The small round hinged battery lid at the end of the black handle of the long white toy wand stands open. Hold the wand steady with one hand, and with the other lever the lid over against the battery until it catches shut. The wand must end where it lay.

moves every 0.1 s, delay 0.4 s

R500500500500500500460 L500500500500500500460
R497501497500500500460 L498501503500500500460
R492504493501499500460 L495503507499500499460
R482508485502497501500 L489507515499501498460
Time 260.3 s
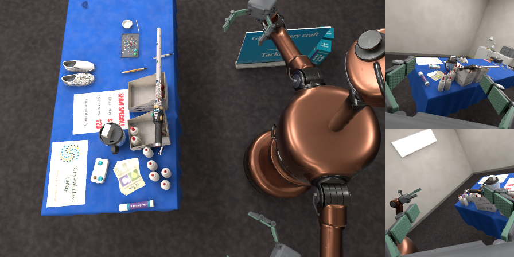C573 R543688402445507417420524555138e604764478 L537705233414507550550500587138e638771176

R471514477504496501500 L482511523498502497460
R461519469505494501460 L476514531497502497460
R455522463506494501460 L472517535496502496460
R453524461506493501460 L471518538496502495460
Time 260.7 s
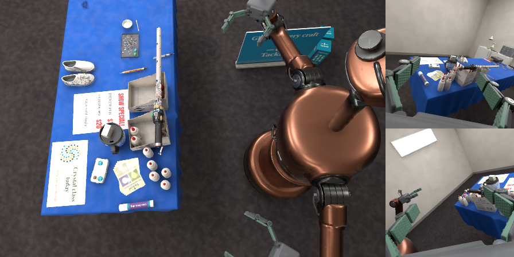C573 R541689400446508416419523554137e603763478 L535706235414508550550500586117e637770176

R451524460507493502460 L470519539496502495460
R451525460507492502460 L470519539496503495460
R451525460507492502466e458487484 L470519539496503495460
R451525460507492502500e453491479 L469519539496503495460
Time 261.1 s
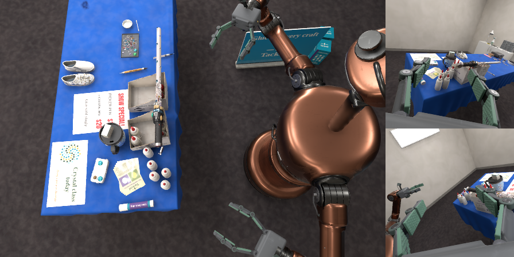C573 R527695389453513413415518549105e596759477 L526711246416514552552501585080e633761173

R451525459508492502500e449494474 L469520539496503494460
R456523462508492502500 L473518536496503495460
R463520467507493502500 L479516531497503495465e496411518
R469517473506494502500 L482512524497503496500
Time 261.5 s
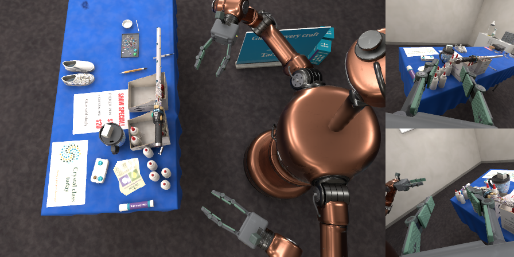C573 R510704375462520410410513541069e583754472 L515718259419522554555501583044e626743172

R472515475505495502500 L482511519497501497500
R472515476506494501500 L478511517497500497500
R471516475506494501500 L477513519497501497500
R471516474507493501500 L478514522497502496500
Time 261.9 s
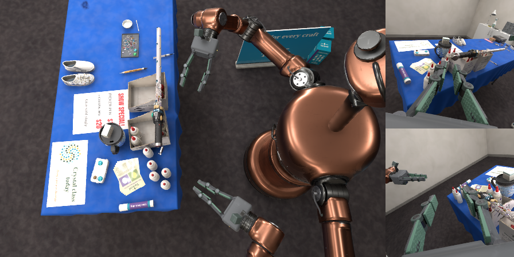C573 R497711363470527409406508533062e567753462 L507724271423530556559501581008e624713177

R467520470508492502500 L477516528496503495500
R462523465511489503500 L474518533495503494500
R459526461513487503500 L471521536494504492500
R460527461514485503500 L470523537494505491500
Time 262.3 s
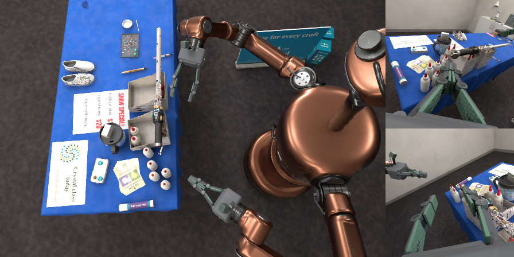C573 R487717354477533409404505526062e556752452 L500728277425536555560502580000e619695187

R467524466514485503500 L472523535493506490500
R474521472514486503500 L475521532493506490500
R483515480512489503500 L480517524493505491500
R490510488509492503500 L487511516495503494500
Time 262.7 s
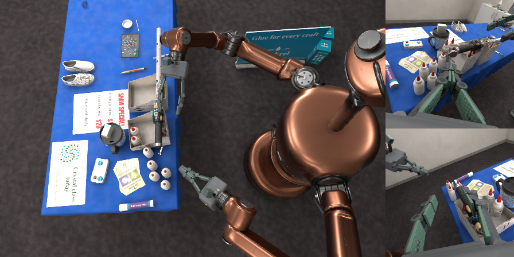C573 R472726341492546412400499509062e542747435 L489736290432548556564501577000e604688198

R496505494 L494506508
L498502504499501499500
hold
hold
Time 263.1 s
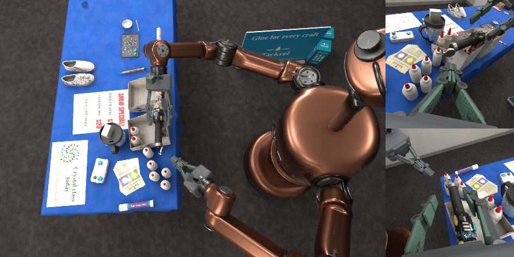C573 R467732334501556417400496496062e535738418 L483741297440558555568500573000e591685208

hold
hold
hold
R500502498 L500500501
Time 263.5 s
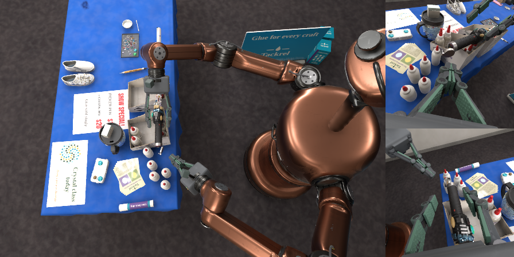C573 R466732333501558419400495494062e534738417 L482742298441559555569500573000e590685210

R499506495 L499501501500499500500
R498514490 L497503503
R497520487 L495504504
R497523485 L494505506
R498522485 L494505507500499500500
R499519486 L494505507
